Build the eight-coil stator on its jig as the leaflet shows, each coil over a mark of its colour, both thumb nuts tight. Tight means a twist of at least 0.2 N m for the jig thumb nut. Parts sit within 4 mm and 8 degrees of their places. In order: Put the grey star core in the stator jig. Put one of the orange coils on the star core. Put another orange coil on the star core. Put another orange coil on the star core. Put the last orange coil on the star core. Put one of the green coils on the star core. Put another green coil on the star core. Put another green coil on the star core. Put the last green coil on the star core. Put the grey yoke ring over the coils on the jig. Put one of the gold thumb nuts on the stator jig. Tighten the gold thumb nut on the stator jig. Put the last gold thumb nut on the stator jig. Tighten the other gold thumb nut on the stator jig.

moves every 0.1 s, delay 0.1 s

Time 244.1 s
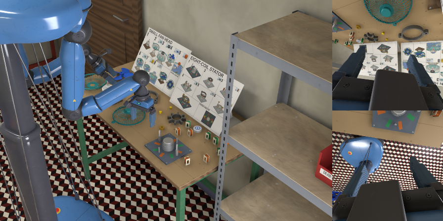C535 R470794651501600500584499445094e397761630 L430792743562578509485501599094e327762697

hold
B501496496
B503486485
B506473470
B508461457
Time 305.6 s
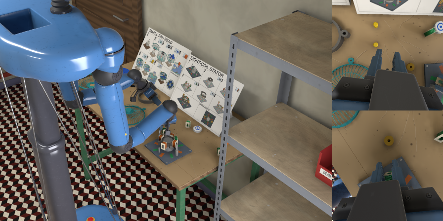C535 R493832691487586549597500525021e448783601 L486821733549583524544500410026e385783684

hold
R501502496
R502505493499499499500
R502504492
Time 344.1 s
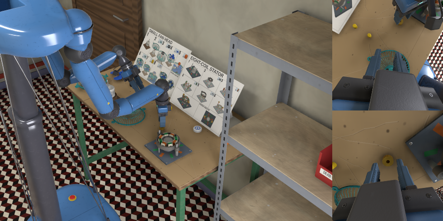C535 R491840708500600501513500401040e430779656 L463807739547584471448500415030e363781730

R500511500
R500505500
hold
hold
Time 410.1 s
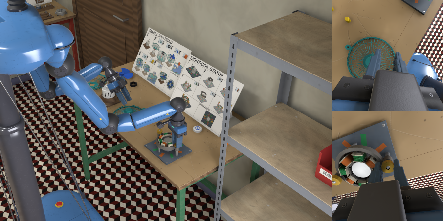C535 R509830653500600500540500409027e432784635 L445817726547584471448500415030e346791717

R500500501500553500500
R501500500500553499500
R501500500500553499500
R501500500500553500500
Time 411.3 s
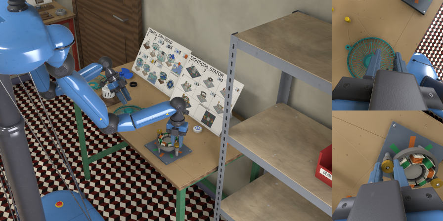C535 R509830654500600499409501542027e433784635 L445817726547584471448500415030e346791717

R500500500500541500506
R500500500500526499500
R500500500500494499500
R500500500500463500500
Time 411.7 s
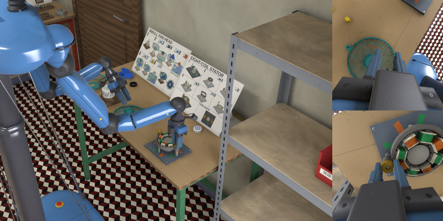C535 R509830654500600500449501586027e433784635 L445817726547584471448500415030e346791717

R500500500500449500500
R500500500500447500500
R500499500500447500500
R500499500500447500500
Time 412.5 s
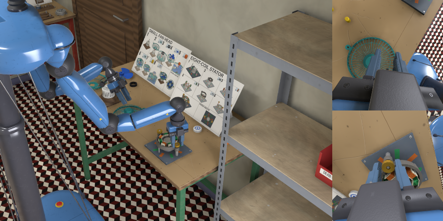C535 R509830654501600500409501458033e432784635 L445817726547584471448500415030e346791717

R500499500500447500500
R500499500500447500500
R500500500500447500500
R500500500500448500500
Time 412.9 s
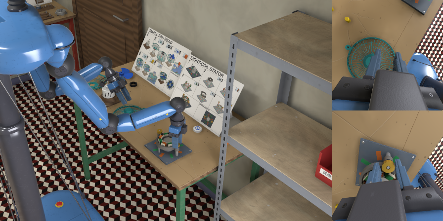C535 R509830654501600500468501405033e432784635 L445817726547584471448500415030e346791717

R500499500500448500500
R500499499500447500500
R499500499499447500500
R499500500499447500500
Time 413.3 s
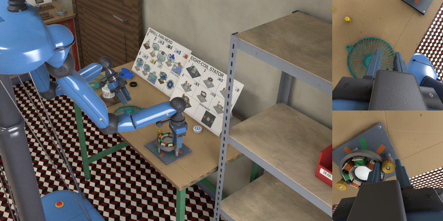C535 R510830654500600501546500411033e433784635 L445817726547584471448500415030e346791717

R500500500500447500500
R500499500500448500500
R500499500500447500500
R500500500500447500500
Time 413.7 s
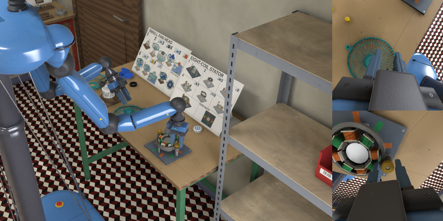C535 R509830653500600500596500471033e433784635 L445817726547584471448500415030e346791717

R500500500500447500500
R499499500500447500500
R499499500500448500500
R500500500500448500500
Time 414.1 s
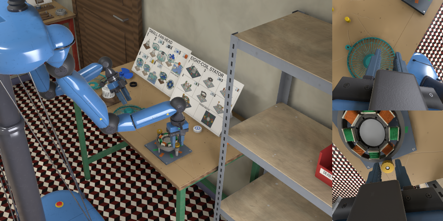C535 R509830654500600500587500550033e433784635 L445817726547584471448500415030e346791717

R500500500500447500500
R500499500500449500467
R500500500500458500500
R500500500500470500500
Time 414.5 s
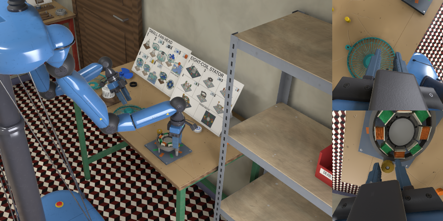C535 R509830654500600499526501597033e433784635 L445817726547584471448500415030e346791717

R500499500500484500500
hold
hold
hold
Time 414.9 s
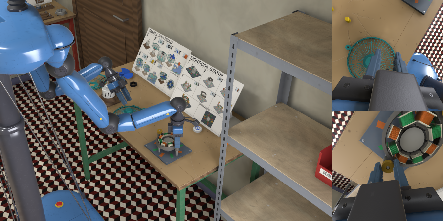C535 R509830653500600499497501600027e433784635 L445817726547584471448500415030e346791717

hold
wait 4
R500498501500522500500
R500499501500545500500
R500499501500552499500
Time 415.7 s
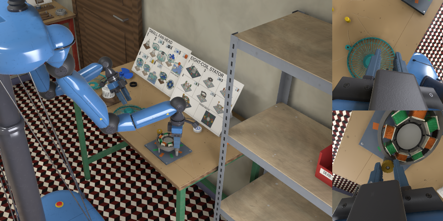C535 R509830653500600499521501598027e433784635 L445817726547584471448500415030e346791717

R500499500500552499500
R500499501500553500500
R500499501500553500500
R500499501500553500500
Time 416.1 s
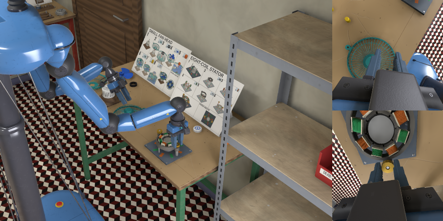C535 R509830653500600499585501553027e433784635 L445817726547584471448500415030e346791717

R500499501500553500500
R500499501500553499500
R500499501500553500500
R500499501501553500500
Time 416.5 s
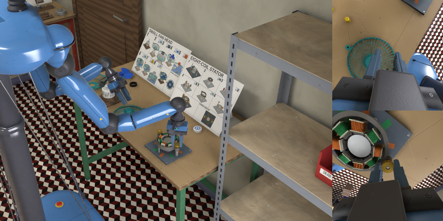C535 R509830653500600499597500475027e433784635 L445817726547584471448500415030e346791717

R500499501501552499500
R500499501500552499500
R500499501500553500500
R500499501500553500500
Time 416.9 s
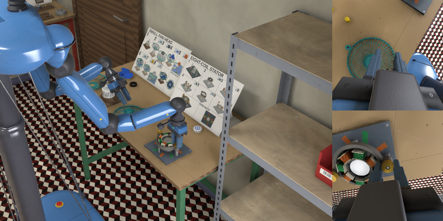C535 R509830653500600500550500413027e432784635 L445817726547584471448500415030e346791717

R500499501500553500500
R500499501500553499500
R500499501500553499500
R500499501500553500500
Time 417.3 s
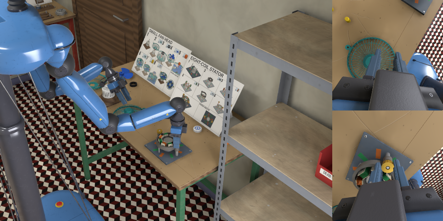C535 R509830653501600500471500404027e432784635 L445817726547584471448500415030e346791717

R500499501500552500500
R500499501500552500500
R500499500500553500500
R500499500500553500500
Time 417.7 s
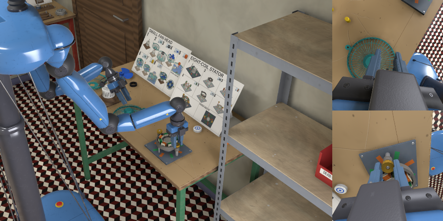C535 R509831654500600500411500454027e432784635 L445817726547584471448500415030e346791717

R500499500500553499500
R500499501500553499500
R500499501500553500500
R500499500500553500500
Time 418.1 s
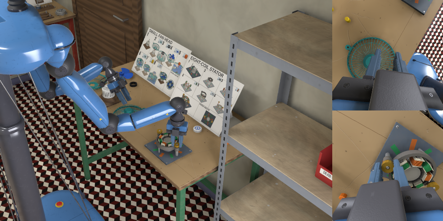C535 R509831654501600499405501532027e432784635 L445817726547584471448500415030e346791717

R500499500500551500510
R500499500500541500506
R500499500500526500500
R500499500500494500500
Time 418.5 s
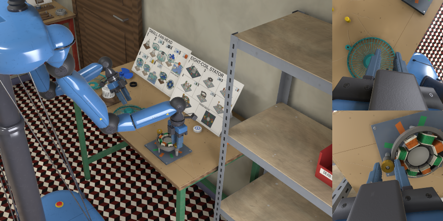C535 R510830654500600499446501584036e433784635 L445817726547584471448500415030e346791717

R499500500500463500500
R499500500500449500500
R500500500500447500500
R500499500500447500500
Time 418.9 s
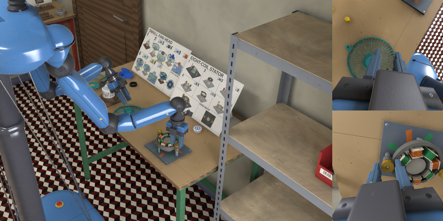C535 R509830654501600499411501545033e432784635 L445817726547584471448500415030e346791717

R500499500500447500500
R500500500500448500500
R500500500500448500500
R499500500500447500500
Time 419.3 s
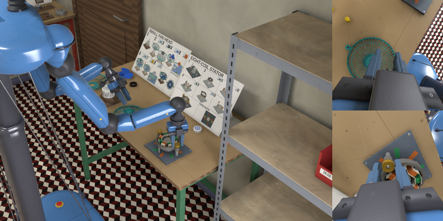C535 R510830654501600500405501467033e432784635 L445817726547584471448500415030e346791717

R499500500500447500500
R500499500500447500500
R500499500500447500500
R500499500500447500500
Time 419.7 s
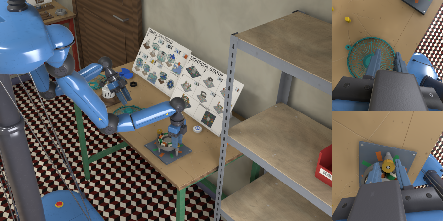C535 R509830654501600500459501409033e432784635 L445817726547584471448500415030e346791717

R500500500500448501500
R500500500500448500500
R500500500500447500500
R499499499499447500500
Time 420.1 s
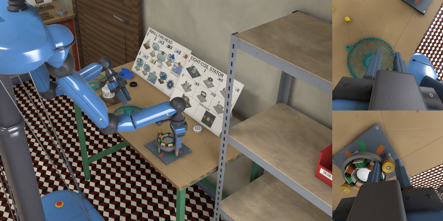C535 R509830654500600501537501407033e433784635 L445817726547584471448500415030e346791717

R500499500499447500500
R500500500500448500500
R500500500500448500500
R499499500500447500500
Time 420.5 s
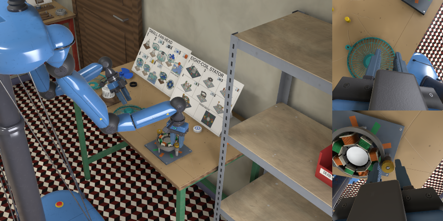C535 R510830654500600500592500462033e433784635 L445817726547584471448500415030e346791717

R499499500500447500500
R500500500500447500500
R500500500500447500500
R500499500500447500500
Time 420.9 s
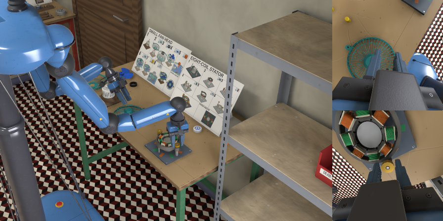C535 R509830654500600500591500541033e433784635 L445817726547584471448500415030e346791717

R500499500500448500500
R500500500500448500500
R500500500500449500467
R500499500500458500500
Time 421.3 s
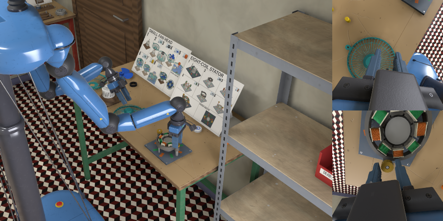C535 R509830654500600499535501594033e433784635 L445817726547584471448500415030e346791717

R500499500500470500500
R500500500500484500500
hold
hold
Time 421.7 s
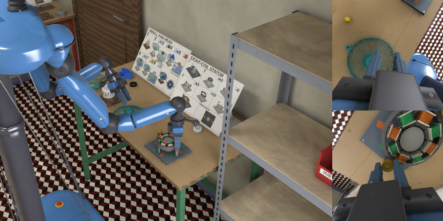C535 R510830653500600499497501600027e433783635 L445817726547584471448500415030e346791717

hold
hold
R499500500500522500500
R499500500500545500500
R499500501500553500500
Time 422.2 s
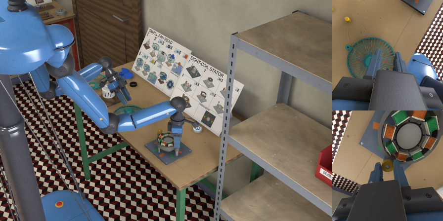C535 R510830653500600499520501598026e433784635 L445817726547584471448500415030e346791717

R499500501500553500500
R499500501500552500500
R500500501500552500500
R500500501500553500500
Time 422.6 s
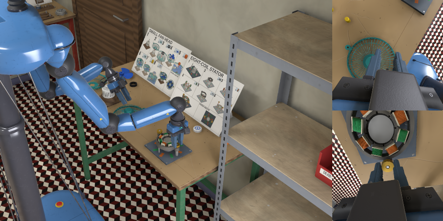C535 R509830653500600499585500553026e433784635 L445817726547584471448500415030e346791717

R500500501500553500500
R500500501500553500500
R500500501500553500500
R500500501501553499500
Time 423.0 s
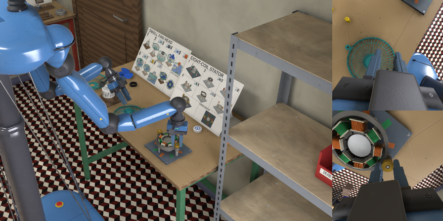C535 R509830653500600499597500475026e433784635 L445817726547584471448500415030e346791717

R500500501501552499500
R500500501500553500500
R500500501500553500500
R501500501500553500500
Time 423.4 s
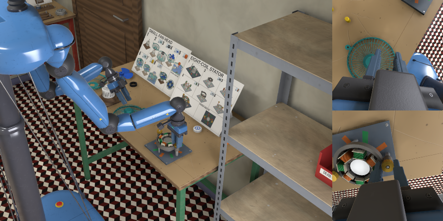C535 R509830653500600500549500413026e433784635 L445817726547584471448500415030e346791717

R501500501500553500500
R501500501500552499500
R501500501500552499500
R501500501500553499500
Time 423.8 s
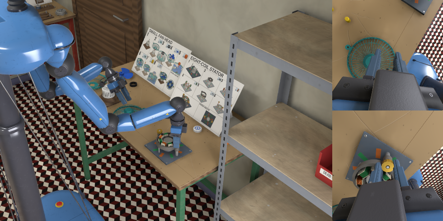C535 R509830654500600500472500404026e433784635 L445817726547584471448500415030e346791717

R501500501500553500500
R501500500500553500500
R501500500500553499500
R501500500500553499500
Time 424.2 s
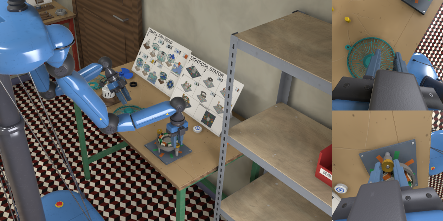C535 R509830654500600500411500454026e433784635 L445817726547584471448500415030e346791717

R500500500500552499500
R500500500500553499500
R500500500500553500500
R500500500500553500500
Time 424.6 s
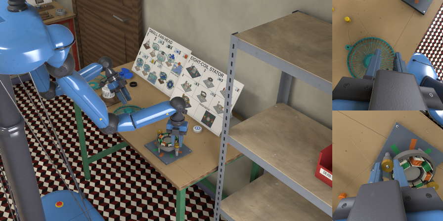C535 R509830654500600499405501532026e432784635 L445817726547584471448500415030e346791717

R500500500500551499510
R500500500500541499507
R500500500500526500500
R500500500500494500500
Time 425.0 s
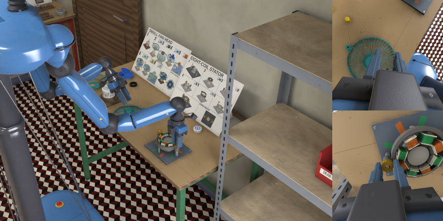C535 R509830654500600499446501584030e432784635 L445817726547584471448500415030e346791717

R500500500500463500500
R500500500500449500500
R500499500500447500500
R499499500500447500500
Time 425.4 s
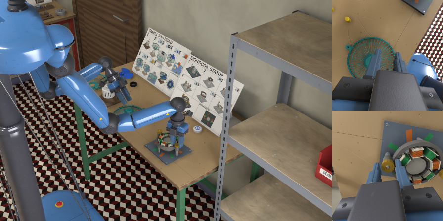C535 R510830654501600499411501545033e433784635 L445817726547584471448500415030e346791717

R499500500500447500500
R500500500500447500500
R500500500500448500500
R500499500500448500500
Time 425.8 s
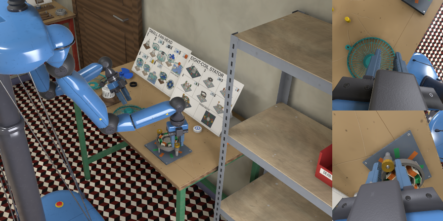C535 R509830654501600500406501467033e432784635 L445817726547584471448500415030e346791717

R500499500500447500500
R500500500500447500500
R500500500500447500500
R500499500500447500500
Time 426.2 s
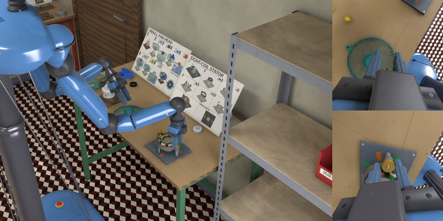C535 R509830654501600500459501409033e432784635 L445817726547584471448500415030e346791717

R500499500500448500500
R500500500500448500500
R499500500499447500500
R499499500499447500500
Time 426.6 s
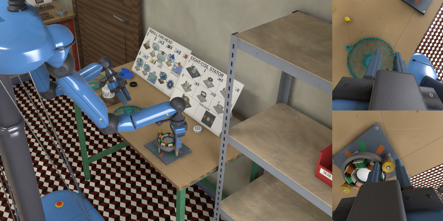C535 R510830654501600501537500407033e432784635 L445817726547584471448500415030e346791717

R500499500500447500500
R500500500500447500500
R500500499500447500500
R500500500500447500500
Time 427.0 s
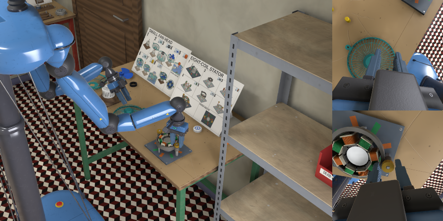C535 R509830654500600500593500462033e433784635 L445817726547584471448500415030e346791717

R500499500500447500500
R499499500499448500500
R499499500499448500500
R500500500500447500500
